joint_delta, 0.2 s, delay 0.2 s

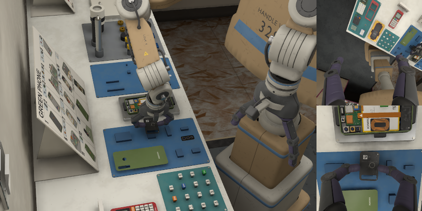R joints 69 29 -115 94 -71 -18 13, 269 -301 25, -15 -21 -97, -82 57 0, 38, tips 0 -28 130, 0 27 130. L joints 129 11 -107 90 -82 38 -104, 386 137 416, 0 0 -100, 0 -100 0, 126, tips 0 75 146, 0 -74 147. Torso joints 597. Base. Camera 1002 404 1096, -53 -49 -69, -72 69 6

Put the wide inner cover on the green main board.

R524625469579522456415485t500503498i500494498 B500500500
